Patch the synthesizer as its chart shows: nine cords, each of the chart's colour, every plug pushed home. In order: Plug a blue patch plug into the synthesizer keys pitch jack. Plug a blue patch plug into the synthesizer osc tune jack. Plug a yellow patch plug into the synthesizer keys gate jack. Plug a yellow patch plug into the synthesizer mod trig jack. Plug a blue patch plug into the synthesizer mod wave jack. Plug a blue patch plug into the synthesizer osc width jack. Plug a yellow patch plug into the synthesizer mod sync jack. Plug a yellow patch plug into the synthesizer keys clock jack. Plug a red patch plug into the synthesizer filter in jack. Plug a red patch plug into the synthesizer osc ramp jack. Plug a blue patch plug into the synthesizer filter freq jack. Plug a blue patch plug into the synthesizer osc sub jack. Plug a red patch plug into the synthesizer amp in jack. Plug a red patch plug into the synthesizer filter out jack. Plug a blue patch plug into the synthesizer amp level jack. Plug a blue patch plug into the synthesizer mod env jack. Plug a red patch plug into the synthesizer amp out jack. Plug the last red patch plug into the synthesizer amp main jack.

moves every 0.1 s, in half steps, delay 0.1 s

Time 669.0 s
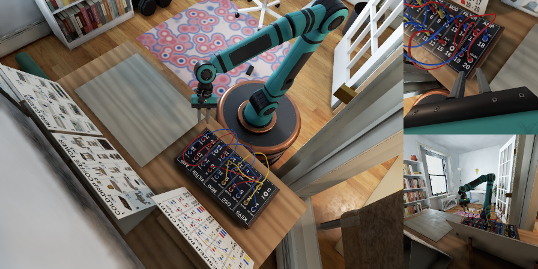C563 R518743388503582443400500496025

R498438596
R498438596500500500504
R497438596
R497440594502500500504
R498440592502500500500
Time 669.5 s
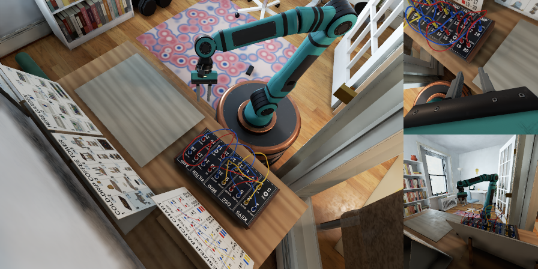C563 R517729409503582442400500495038

R498450580
R499462560
R500478536
R499488518
hold
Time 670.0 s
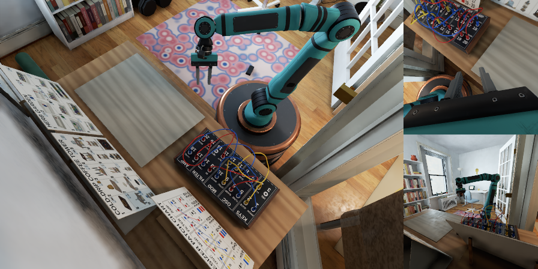C563 R517722421503582443400500495038

hold
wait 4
R502500502
hold
hold
hold
